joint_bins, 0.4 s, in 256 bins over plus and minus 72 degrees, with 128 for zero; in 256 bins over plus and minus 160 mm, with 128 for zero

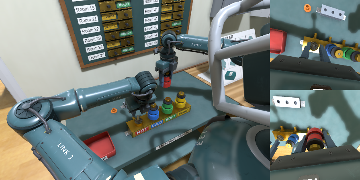R joints 105 26 -90 81 -77 99 -144, 508 -109 158, -1 1 -100, 34 -94 -1, 53. L joints 107 33 -95 121 -97 87 -88, 421 87 111, 37 2 -93, 6 -100 0, 30. Torso joints 267. Base. Camera 7 243 552, 76 -28 -59, -39 -92 -7

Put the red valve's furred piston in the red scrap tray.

128 128 128 128 128 128 128 102 121 128 122 130 118 124 132 69 128 128 128 128
